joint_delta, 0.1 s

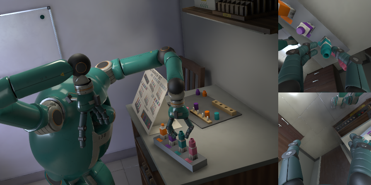R joints 30 125 19 119 135 -96 -47, 307 -315 346, 0 0 -100, 0 100 0, 126, tips 0 -75 146, 12 74 147, -12 74 147. L joints 110 50 -86 100 -82 79 72, 479 74 117, 0 -2 -100, 100 -1 0, 36, tips 0 27 146, 12 -26 146, -12 -26 146. Torso joints 441. Base. Camera 861 -1082 832, -40 84 -37, 92 37 -14

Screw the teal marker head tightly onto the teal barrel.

L507499491498503497779501t500500500i500499500m500499500 B500500500
